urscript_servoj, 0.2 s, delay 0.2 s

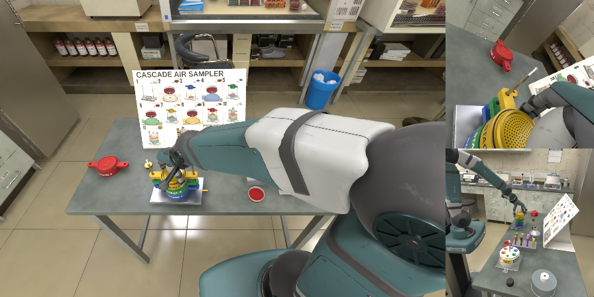R joints -34 -6 134 14 -1, 399 249 903, 1 0 -100, 82 57 1, 73, tips 15 5 125, 20 93 128, 4 92 125. Torso joints 477. Base. Head -10 48. Camera 18 160 1427, 66 -12 -74, -17 -98 0
servoj([-0.5976, -0.0980, 2.3406, 0.2451, -0.0127])
rq_move(62)
set_thumb([0.015, 0.005, 0.125])
set_index([0.020, 0.093, 0.128])
set_middle([0.004, 0.092, 0.125])
set_torso([0.477])
set_base([0.000, 0.000, 0.0000])
set_head([-0.1740, 0.8384])

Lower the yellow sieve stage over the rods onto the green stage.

servoj([-0.5993, -0.0895, 2.3495, 0.2266, -0.0126])
rq_move(102)
set_thumb([0.015, 0.025, 0.123])
set_index([0.020, 0.084, 0.129])
set_middle([0.005, 0.082, 0.125])
set_base([0.000, 0.000, -0.0001])
